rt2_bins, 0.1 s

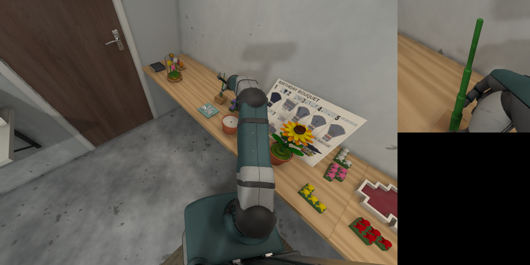R 844 -128 95, 35 35 -87, 71 -71 0, 27, tips 15 17 124, 15 76 125, 7 43 74. Base. Head -8 52. Camera 15 163 704, 61 -9 -78, -14 -99 0

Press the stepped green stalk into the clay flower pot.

0 128 128 128 128 128 128 183 128 128 128 128 128 128 128 128 128 128 128 128 128 128
